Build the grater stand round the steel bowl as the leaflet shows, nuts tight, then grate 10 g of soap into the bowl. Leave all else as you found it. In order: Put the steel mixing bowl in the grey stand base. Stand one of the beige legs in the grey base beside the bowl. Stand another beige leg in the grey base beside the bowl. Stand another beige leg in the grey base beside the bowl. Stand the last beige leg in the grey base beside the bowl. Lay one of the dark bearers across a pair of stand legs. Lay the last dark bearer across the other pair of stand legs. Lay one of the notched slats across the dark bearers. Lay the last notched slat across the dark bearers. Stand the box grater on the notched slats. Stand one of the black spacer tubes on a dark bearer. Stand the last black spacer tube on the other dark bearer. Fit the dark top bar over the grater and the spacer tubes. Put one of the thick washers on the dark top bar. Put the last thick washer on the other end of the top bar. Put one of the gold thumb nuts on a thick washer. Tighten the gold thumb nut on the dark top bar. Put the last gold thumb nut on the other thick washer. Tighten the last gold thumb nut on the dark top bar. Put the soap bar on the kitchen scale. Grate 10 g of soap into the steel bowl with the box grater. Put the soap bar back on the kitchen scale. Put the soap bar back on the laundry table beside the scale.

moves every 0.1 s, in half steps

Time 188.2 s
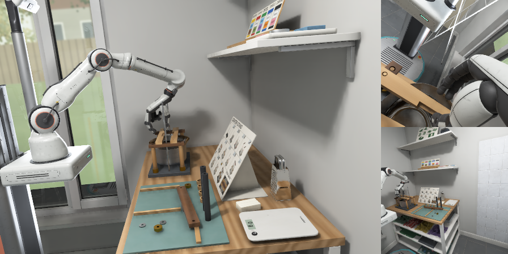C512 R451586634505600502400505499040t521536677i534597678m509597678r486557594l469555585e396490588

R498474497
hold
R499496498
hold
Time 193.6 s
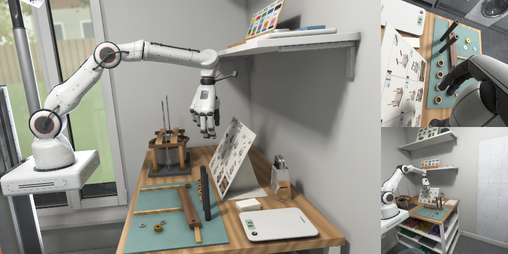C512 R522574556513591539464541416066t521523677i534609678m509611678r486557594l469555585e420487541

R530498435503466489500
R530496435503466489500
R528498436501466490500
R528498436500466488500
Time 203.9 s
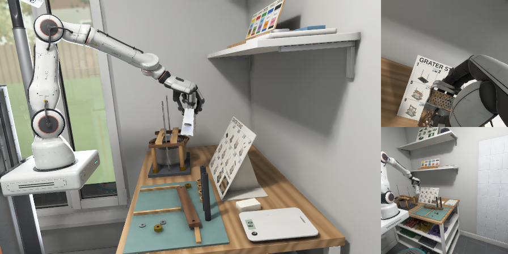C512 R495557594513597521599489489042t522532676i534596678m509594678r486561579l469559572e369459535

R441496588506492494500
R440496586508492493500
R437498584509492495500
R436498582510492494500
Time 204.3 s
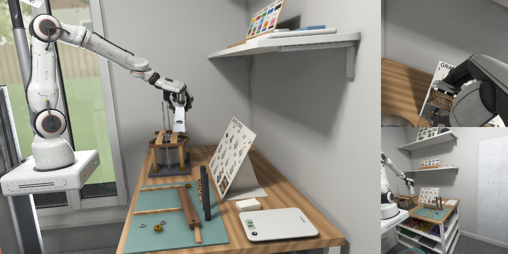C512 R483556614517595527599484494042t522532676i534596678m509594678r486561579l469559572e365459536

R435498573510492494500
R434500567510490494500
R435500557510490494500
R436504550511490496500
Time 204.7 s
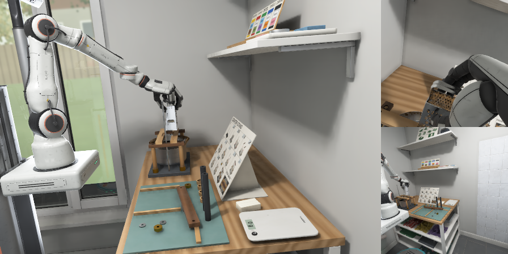C512 R469556629520592534598478499042t522532676i534596678m509594678r486561579l469559572e362459535

R445506537511492496500
R461512524510494497500
R479518512
R494518501
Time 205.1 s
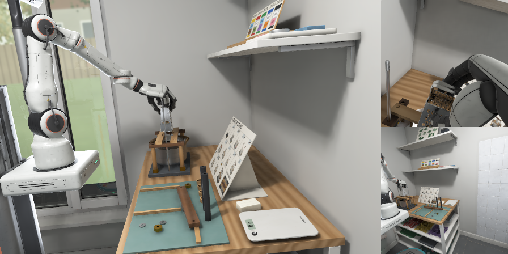C512 R462559635521589539597476501042t522532676i534596678m509594678r486561579l469559572e361459535

R499510498
R501502497
hold
hold
hold
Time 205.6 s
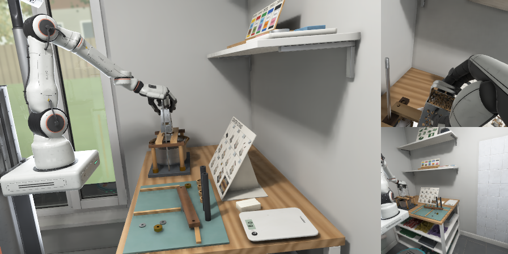C512 R462561635521589540597477502042t522532676i534596678m509594678r486561579l469559572e361459535

hold
R500498496
R502498495
hold
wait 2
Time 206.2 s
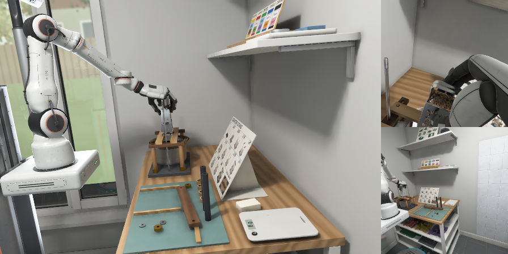C512 R462561635521589540597477502042t522532676i534596678m509594678r486561579l469559572e361459535

R497498499498500497500
R495500503494500494500
R490502506490500490500
R491504508488502486500
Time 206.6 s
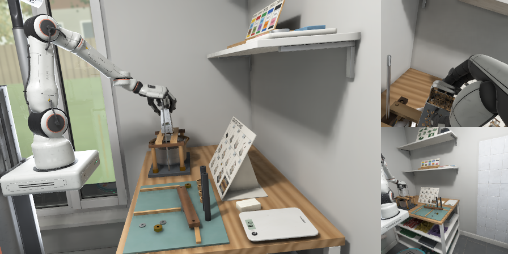C512 R462561635525590536596473503042t522532676i534596678m509594678r486561579l469559572e362459537

R491506505489502488500
R495508503493500492500
R497508499
R497508499
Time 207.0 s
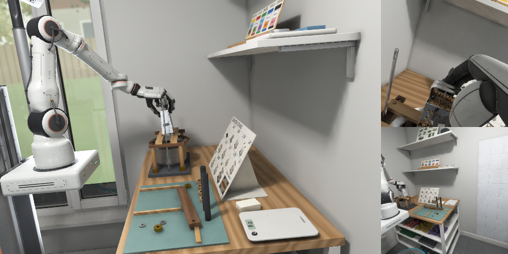C512 R461563636531590530594467504042t522532676i534596678m509594678r486561579l469559572e363459539

R495504503
R491502505
R494500501501500502500
R498500497502500503500
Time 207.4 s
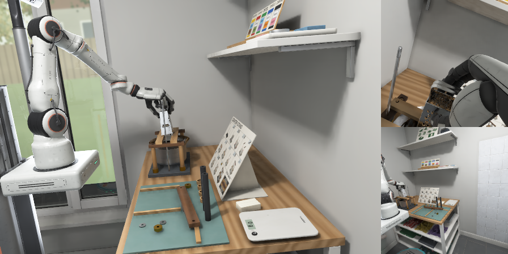C512 R460564637530590531594467504042t522532676i534596678m509594678r486561579l469559572e363459540

R507502492507500508500
R513506486510500510500
R514508483510500510500
R510506485509500509500
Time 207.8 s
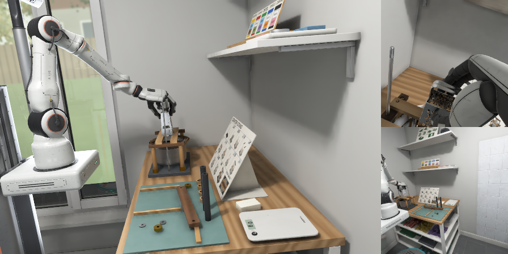C512 R462566636524590536596473502042t522532676i534596678m509594678r486561579l469559572e364459539

R506506490
R503506494
hold
R500500496
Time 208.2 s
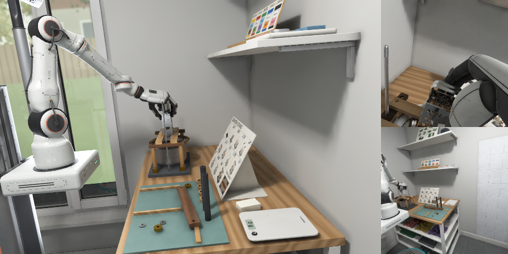C512 R462567635523590538597475501042t522532676i534596678m509594678r486561579l469559572e364459539

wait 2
Rt504528493i498487497m499488496
Rt501510498i499495499m500496499
Rt500499500i500501500m500501500
Rt500499500i500501500m500501500
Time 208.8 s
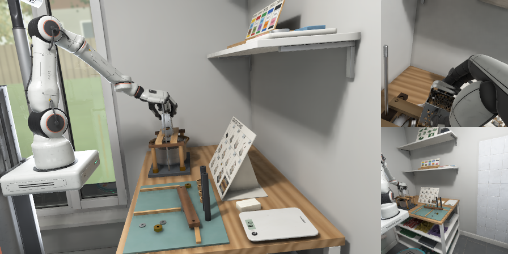C512 R462567634523590538597475501045t522530677i534597678m509595678r486561579l469559572e364459539

Rt500499500i500502500m500502500
R499498498t500499500i500502500m500502500
Rt499496500i500506500m500507500r500499502l500499502
Rt499492500i500510500m500511500
Rt499495500i500508500r500497508l501497507
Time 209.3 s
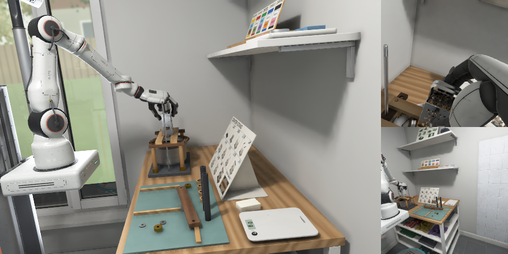C512 R462567634523590538597475501058t522525677i534604678m509603678r486560581l468558574e364459539

Rt500499500r500498505l501499504
Rt500502500r500496506l501498507
Rr500498505l501499506
Rl501499505
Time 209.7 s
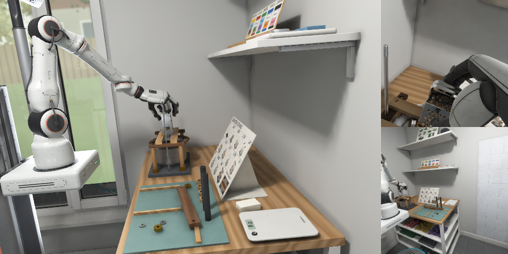C512 R462567634523590538597475501063t521524677i534608678m509608678r486556590l469555582e364459539

Rr500500503
Rr500501502
Rr500501502
R499496498
R501488497
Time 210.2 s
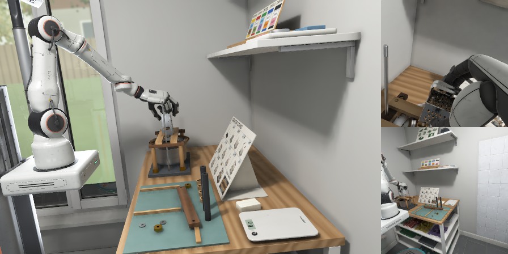C512 R462567634523590538597475501063t521524677i534608678m509608678r486557593l470555584e364459539

R501478497
R501462497
R502448499
R503440498
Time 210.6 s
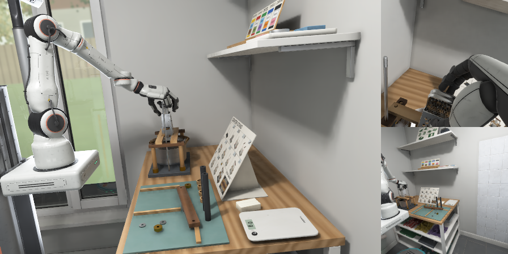C512 R463560634523590538597475501063t521524677i534608678m509608678r486557593l470555584e361459535

R503444498
R501458497
R502470499
R501486497
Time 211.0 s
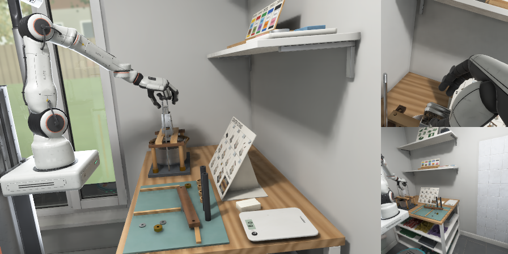C512 R464550635523590538597475501063t521524677i534608678m509608678r486557593l470555584e359458532

hold
hold
R507494487501504502500t500503500i500497500m500497500
R517486472501510502500t500505500m499498500
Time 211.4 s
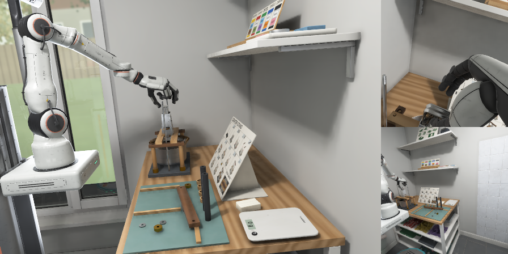C512 R464550634523590538597475500061t521525677i534608678m509607678r486557593l470555584e358458532

R531476448500520500500t501516498i499492499m499493499r500501497l500501498
R543472430501528502500t500504500i500495500m500496500r500500501l500500501
R551476414500534504500t500498500i500495500m500496500r500500501
R551486407498536508500t500503500i500498500m500498500r500500501l501500500
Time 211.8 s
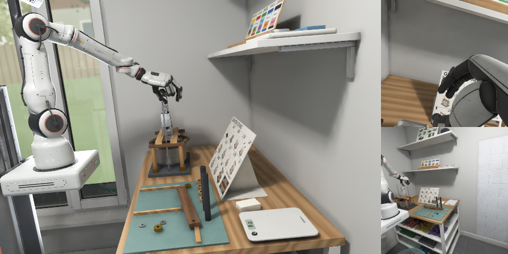C512 R473545620528590534596477482047t522532676i534601678m509601678r486557594l469555585e357458529

R549496404498536508500t501517497i499493498m500493498r500500496l501501496
R546504401498536508500t500503500i500496500m500496500r500500501l501500500
R544512398497538511500t500502500i500497500m500498500r500500501l500500501
R537516399497536511500t501512497i499492499m500493498r500501498l500500499
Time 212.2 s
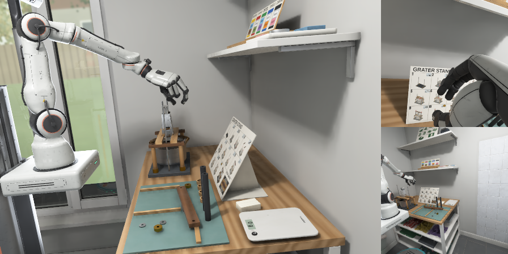C512 R483545598529592525589484457035t522540676i533595678m509596677r486557593l470556584e358458530

R535522398495536512500t500500501i500499500m500499500r499500500l500500501
R531526396495536512500t499493502i501503501m500502502r500500502
R530528398497534511500m500504502
R527530396497534511500
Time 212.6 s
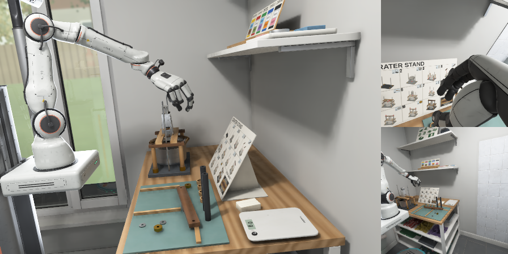C512 R490551576526595517576491436036t521538677i534595678m509596678r486557594l470556585e362458532

R525530397497536511500
R524530395495536512500
R525532397495534512500
R523534398496534509500
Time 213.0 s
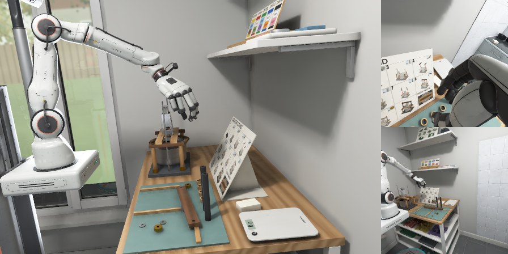C512 R494557556521597511560496420037t521537677i534596678m509596678r486557594l470556585e369459534

R522534396496534509500
R520532397496534509500
R520534397497534511500
R521536394497534511500
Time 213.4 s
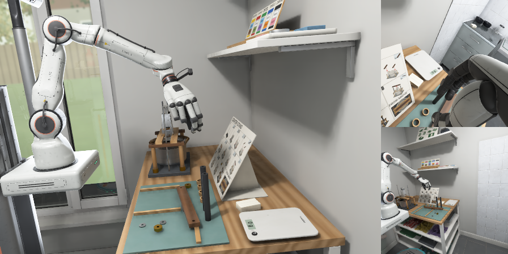C512 R499565531514599505535500406038t521537677i534596678m509596678r486557594l470556585e381462534

R519536395496534509500
R516536397496534509500
R516538397498534508500
R518540396497534506500
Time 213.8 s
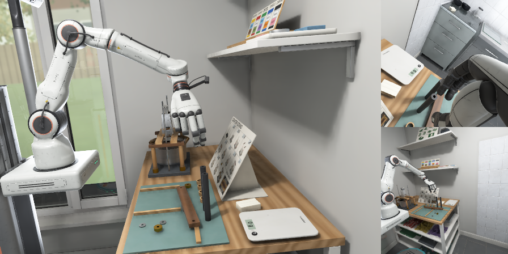C512 R503573508507600502511501401038t521537677i534596678m509596678r486557594l470556585e395467532

R516542397497534506500
R514544398498536508500
R513544408498536508500
R509544422498532505500
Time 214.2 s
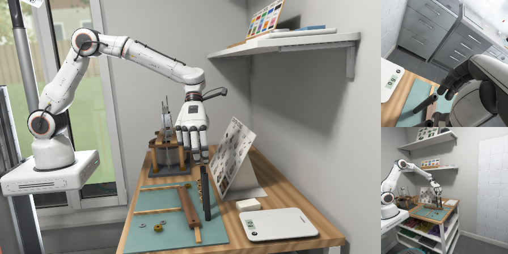C512 R505582489502600500488501401038t521537677i534596678m509596678r486557594l470556585e410477526

R503540452499520503500
R499532482498508501500
R499514498
R498502501499500498500
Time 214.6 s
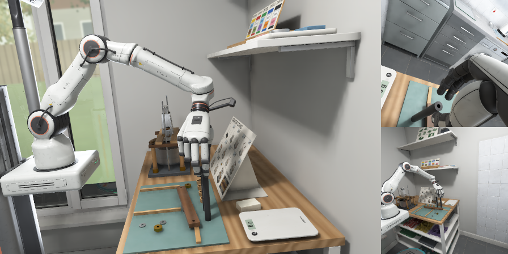C512 R506590480499600500475500403038t521537677i534596678m509596678r486557594l470556585e416482523

R498498501
R498498501500500500500
hold
hold
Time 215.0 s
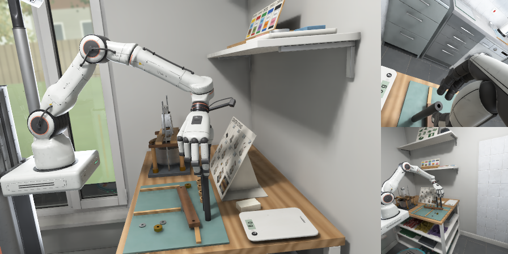C512 R506590481500600500475500403038t521537677i534596678m509596678r486557594l470556585e416482523

hold
hold
hold
R497500502
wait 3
R497508499t500503500i500499500m500499500
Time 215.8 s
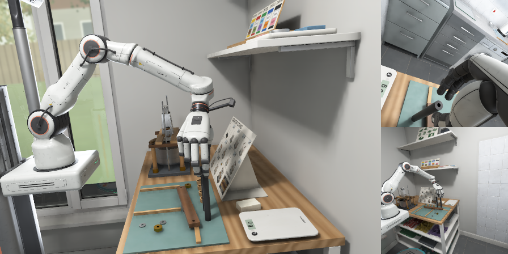C512 R506590481500600500475500403037t521537677i534596678m509596678r486557594l470556585e416482523

R497520499t500507498i499497499m500497499r500500498l500500498
R497532499t500501500i500498500m500498500r499500500l501500500
R497536499
R497530499r500500501l500500501
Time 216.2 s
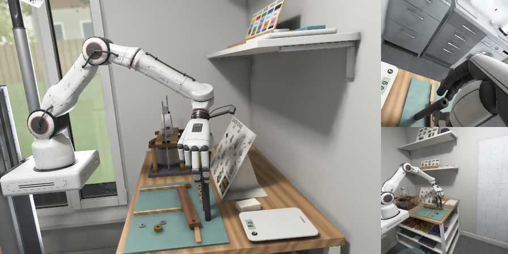C512 R506597481500600500475500403033t521540677i534594678m509594678r485557594l470556585e418484523

R497522499
R498512501
hold
hold
Rt500504500i500497500m500497500
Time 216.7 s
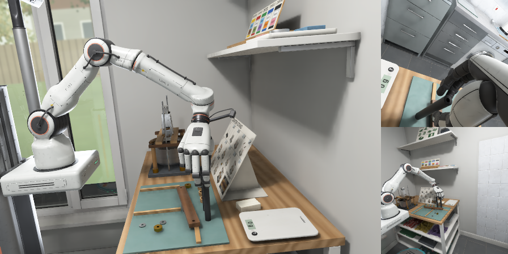C512 R506600481500600500475500403034t521539677i534594678m509594678r486557594l469556585e419485523

Rt500506500i500495500m500495500
R499498498i500495500m500495500
Rt500505500i500495500m500495500
Rt500505500i500495500m500495500
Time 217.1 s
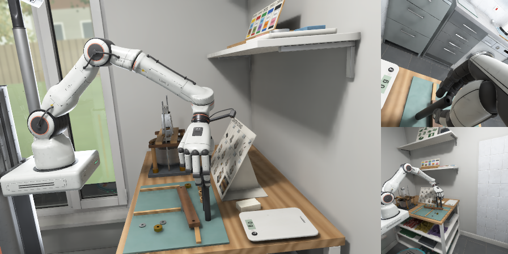C512 R506600481500600500475500403021t521545677i534588678m509588678r486557594l469556585e419485523

Rt500505500i500494500m500495500
Rt500505500i500494500m500495500
Rt500501500i500494500m500495500
Rt501507498i499496499m500498499
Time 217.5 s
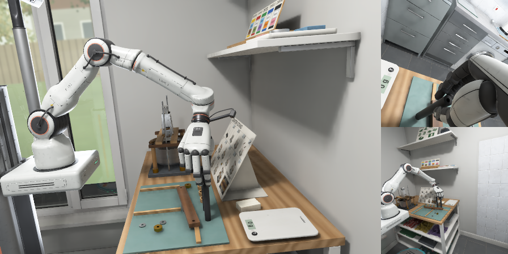C512 R506600481500600500475500403013t521548677i534582679m509583678r486557594l469556585e419485523

Rt502521493i498492496m500493496r500500496l501500497
Rt504534487i497486494m499487493l501501496
Rt504536485i496483493m499484492r500500496
Ri496482493r500500496l501501496
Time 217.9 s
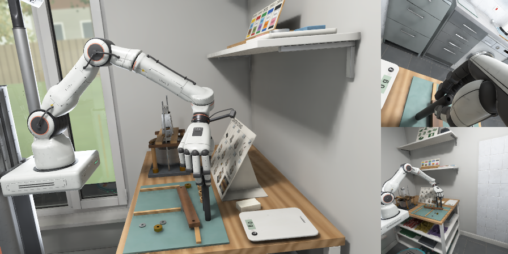C512 R506600481500600500475500403009t521552676i534582678m509582677r486557590l470556581e419485523

Rr500500496
Rm499483492r500501496l501501497
Rr500501496l500501497
hold
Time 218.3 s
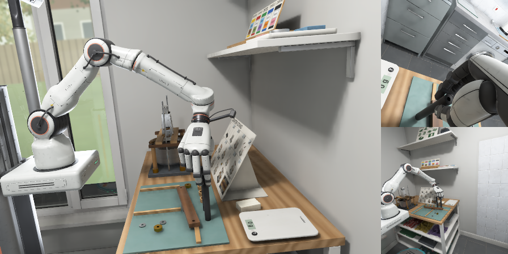C512 R506600481500600500475500403008t521552676i535581678m509582678r486558585l470558577e419485523

R498496501t505533486r499501496l500501497
R498484501
R497468499r499501497l500501497
R497450502
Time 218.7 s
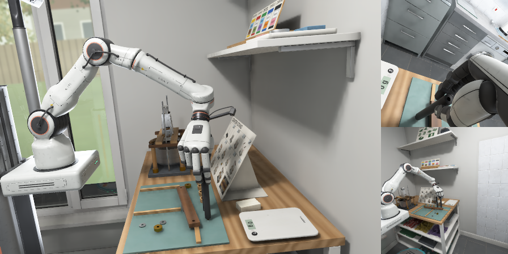C512 R506598481500600500475500403008t521552676i535582678m509582677r486559581l469559574e418484523

R492440507498498501500r500502499
R482432529496490505500
R470432549493482508500
R464432566493480508500
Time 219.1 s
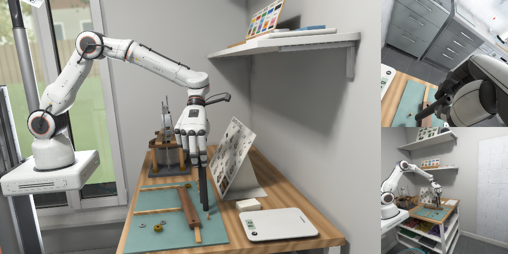C512 R502583486497600497482496402008t521552676i535582678m509582677r486560580l469559572e410477526

R461434574493480508500
R464434580495480507500
R466438583495480507500
R470440586497480506500
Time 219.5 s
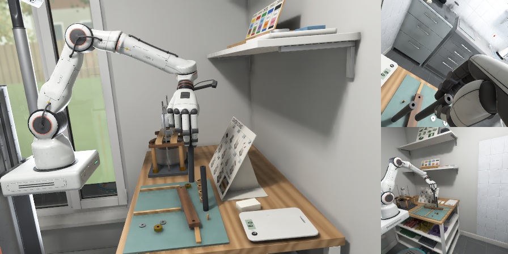C512 R496570501494599492496492400008t521552676i535582678m509582677r486560580l469559572e399470533

R472442585497480504500
R473442586497480504500
R472442589497478504500
R470444590497478504500
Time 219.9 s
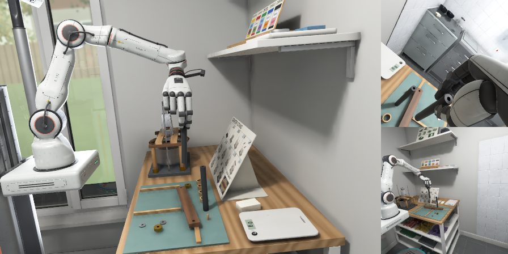C512 R490556522493599487513488402008t521552676i535582678m509582677r486560580l469559572e389465537

R470446586497478502500
R469444588497478502500
R470444586497478502500
R470446586497478502500
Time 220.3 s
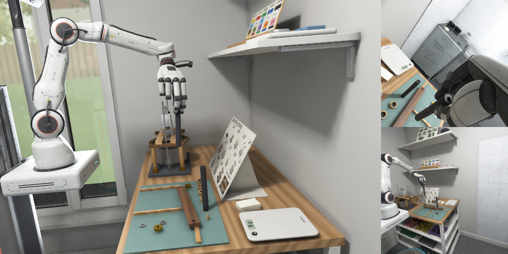C512 R484544541495598482530484406008t521552676i535582678m509582677r486560580l469559572e381463540

R469446588497478502500
R468446587497478502500
R466446588496476500500
R465448586496476500500
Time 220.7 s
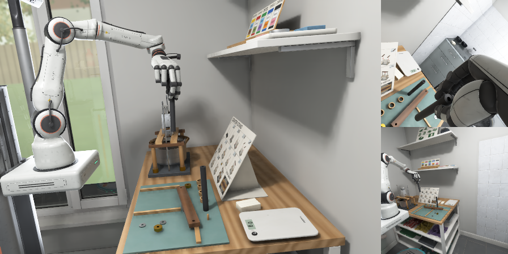C512 R478533560498597477545481413008t521552676i535582678m509582677r486560580l469559572e375461542

R465448588494476501500
R465448586494476501500
R465450586494474501500
R464450587493474499500i495481493r500501499
